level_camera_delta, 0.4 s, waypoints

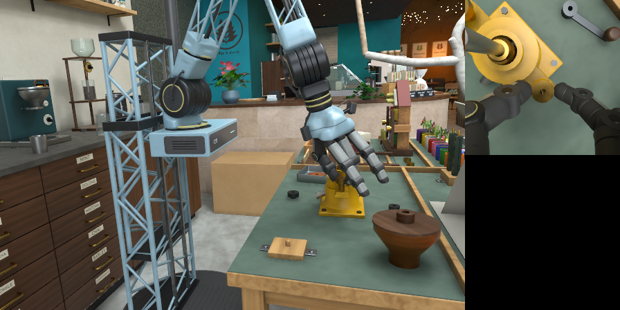R 249 241 812, 30 95 8, 42 -5 -91, 25, tips 0 -25 175, 30 100 174, 0 23 179, -30 100 175. Camera 349, -1 21 98, 100 6 0

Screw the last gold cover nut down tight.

R501501499500437500507t500496500i500505497m500503499r500504497
